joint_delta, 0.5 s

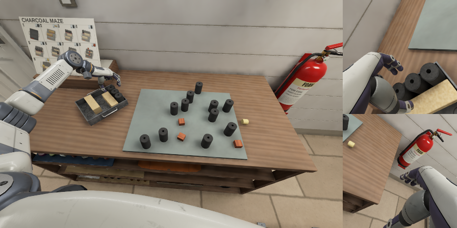R joints -28 60 64 120 77 -93 3, 360 -517 262, 0 0 -100, 100 0 0, 96, tips 15 -12 123, 21 106 124, 4 106 125, -13 107 122, -28 104 102. L joints 52 58 -45 63 93 -62 -45, 628 464 95, 2 0 -100, -80 59 -1, 66, tips 15 -6 124, 24 -87 125, 6 -87 125, -10 -41 59, -22 -41 54. Torso joints 666. Base. Head 12 52. Camera 124 15 600, 60 13 -79, 21 -98 0

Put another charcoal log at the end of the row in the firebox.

L387627500828491570661501t500501500i500499500m500499500r500500505l501502504 B500500500
